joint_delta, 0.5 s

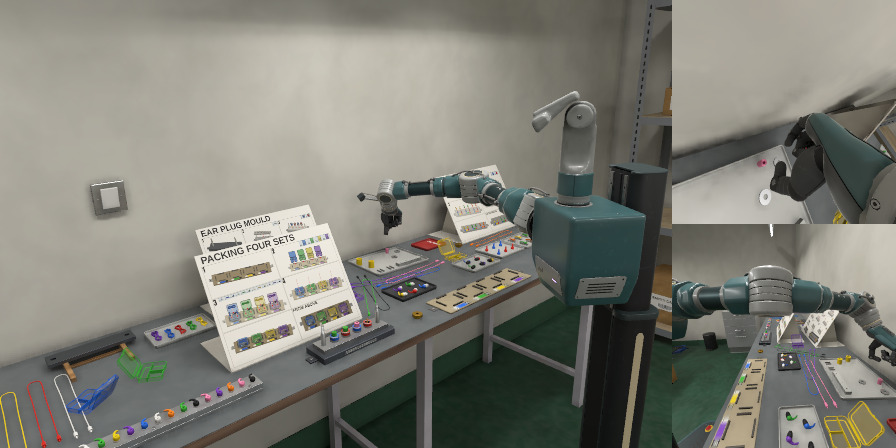R joints 111 81 -122 55 62 -76 85, 393 -771 85, 1 0 -100, -26 -97 0, 14, tips 18 26 107, 17 67 107, 7 44 74, -10 40 66, -21 39 60. Torso joints 605. Base. Camera 617 1096 668, -1 -96 -27, -100 2 -5

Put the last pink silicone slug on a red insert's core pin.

R411484489486541571545501t500499500i500501500m500500500r500500499l500500500 B500500500
